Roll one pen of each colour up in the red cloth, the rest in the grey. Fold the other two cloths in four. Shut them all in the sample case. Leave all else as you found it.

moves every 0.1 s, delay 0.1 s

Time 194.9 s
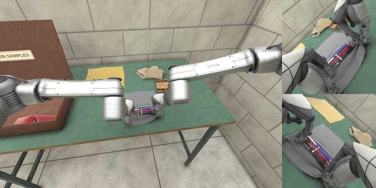C543 R519631354501600491458508591000t517543635i521553635m506550635r489546560e607540333 L484633347499600502487502401027t515471634i526427635m507426635r489457571e395567316

Rt504531486 L500506499
Rt504531486 L499505499
Rt504531486 L499504499
Rt504531486
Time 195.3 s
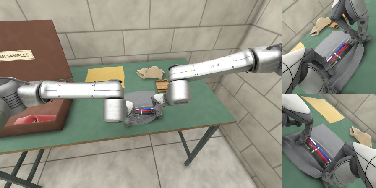C543 R519631354501600491458508590000t517543635i521553635m506550635r489546560e607540333 L484635347499600502487502401028t515472634i526427635m507426635r489457571e395568316

Rt504531486 L500502499
Rt504531486
Rt504531486
Rt504531486 Lt500498500i500502500m500501500
Rt504531486 L500502500t501496500i500504500m500504500
Rt504531486
Rt504531486 L500502501t501496500i500504500m500504500
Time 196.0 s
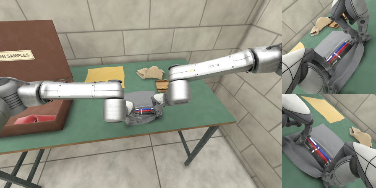C543 R519631355501600491458508591000t517543635i521553635m506550635r489546560e607540333 L484636347499600502487502401024t515470634i526430635m507429635r489457571e396568316

Rt504531486 L500502501t501496500i500504500m500504500
Rt504531486 L500502501i500504500m500504500
Rt504531486 Lt501496500i500504500m500504500
Rt504531486 L500502501t501496500i500505500m500504500
